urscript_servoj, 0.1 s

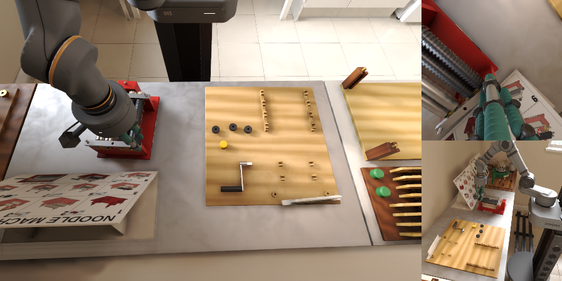R joints 24 -17 31 110 -12 45 165, 555 -110 120, 0 0 -100, 7 100 0, 24. Torso joints 768. Base. Camera 764 80 632, -37 3 -93, 3 100 2
servoj([0.4213, -0.2920, 0.5441, 1.9119, -0.2081, 0.7917, 2.8784])
rq_move(207)
set_torso([0.768])
set_base([0.000, 0.000, 0.0000])

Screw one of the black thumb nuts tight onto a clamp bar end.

servoj([0.4213, -0.2920, 0.5418, 1.9115, -0.2090, 0.7949, 2.8774])
rq_move(186)
set_base([0.000, 0.000, 0.0001])
